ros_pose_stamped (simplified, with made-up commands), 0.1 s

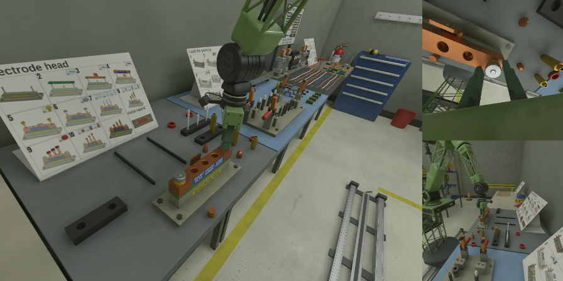R 740 -115 101, 0 0 -100, 70 -71 0, 38. Base. Camera 444 304 446, 54 -64 -55, -71 -70 12
pose: {position: {x: 0.7402, y: -0.1146, z: 0.1010}, orientation: {x: 0.926, y: 0.378, z: -0.001, w: 0.002}}
gripper: {position: 0.0382}
base: {forward: 0.0000, left: 0.0000, turn_left: 0.000}

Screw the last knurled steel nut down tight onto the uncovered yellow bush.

pose: {position: {x: 0.7402, y: -0.1146, z: 0.1010}, orientation: {x: 0.846, y: 0.533, z: -0.001, w: 0.002}}
base: {forward: 0.0000, left: -0.0001, turn_left: 0.000}
